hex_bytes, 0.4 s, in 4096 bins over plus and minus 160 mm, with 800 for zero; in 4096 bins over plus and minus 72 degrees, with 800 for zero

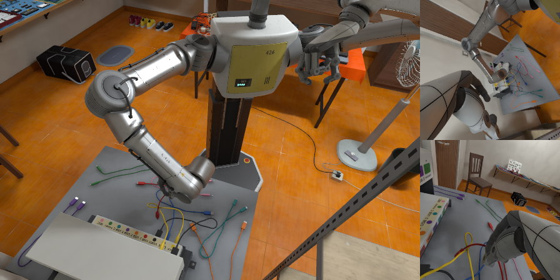R -128 803 416, -16 97 -18, -75 1 66, 0, tips 19 46 123, 19 58 125, 7 47 75, -11 44 67. L 300 356 512, 11 86 -49, 99 -8 8, 17, tips 16 -27 122, 17 -74 123, 7 -47 80, -11 -44 71. Base. Camera 923, 3 76 65, 100 -4 0

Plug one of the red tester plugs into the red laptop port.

7FF83478A7EE7FB82FFFF8008008008008008008008017DD80080E7CF800800800800800800D5D800800800800800800800800800800800800800800800
